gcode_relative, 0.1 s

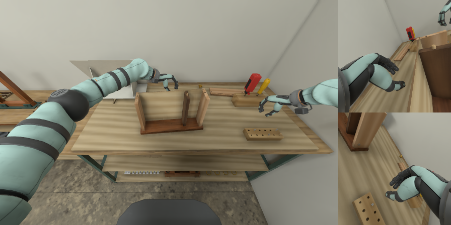R 491 -444 187, 0 1 -100, 92 39 0, 17, tips 13 25 105, 18 53 106, 4 54 106. L 637 -25 210, -12 -42 -90, -69 69 -23, 30, tips 13 -18 104, 18 -60 106, 4 -60 106. Base. Head 0 42. Camera 117 -2 580, 69 0 -73, 0 -100 0

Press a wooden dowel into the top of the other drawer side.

T1 G91 G1 X-4.4 Y-20.8 Z-10.8 A0.1 B0.0 C-0.5 S17.0
T2 G91 G1 X0.0 Y0.0 Z0.0 A0.0 B0.0 C0.0 S29.3
